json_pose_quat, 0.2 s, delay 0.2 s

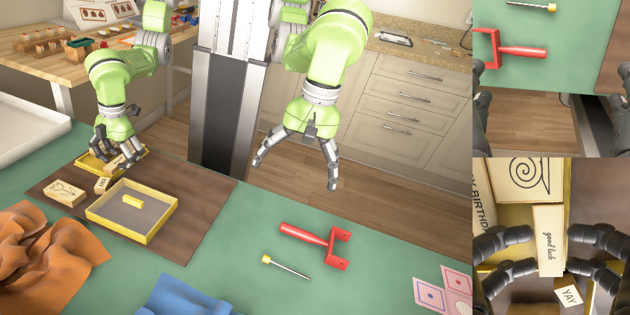R 401 -132 29, 1 0 -100, 10 99 0, 29, tips 18 -23 130, 18 22 131, -18 22 131, -18 -23 131. L 447 307 208, 0 0 -100, 0 -100 0, 126, tips 18 74 147, 18 -74 147, -18 -74 147, -18 74 147. Base. Camera 927 287 553, -79 -16 -59, -29 95 14
{"right": {"position": [0.401, -0.132, 0.029], "rotation": [0.003, 0.052, 0.999, -0.001], "gripper": 0.029, "thumb": [0.018, -0.023, 0.130], "index": [0.018, 0.022, 0.131], "middle": [-0.018, 0.022, 0.131], "ring": [-0.018, -0.023, 0.131]}, "left": {"position": [0.447, 0.307, 0.208], "rotation": [0.001, 1.000, 0.000, 0.000], "gripper": 0.126, "thumb": [0.018, 0.074, 0.147], "index": [0.018, -0.074, 0.147], "middle": [-0.018, -0.074, 0.147], "ring": [-0.018, 0.074, 0.147]}, "base": [0.000, 0.000, 0.000]}

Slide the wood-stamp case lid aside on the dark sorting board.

{"right": {"position": [0.411, -0.121, 0.062], "rotation": [0.004, -0.021, 1.000, 0.000], "gripper": 0.022, "thumb": [0.018, -0.018, 0.130], "index": [0.018, 0.019, 0.130], "middle": [-0.018, 0.019, 0.130], "ring": [-0.018, -0.019, 0.130]}}
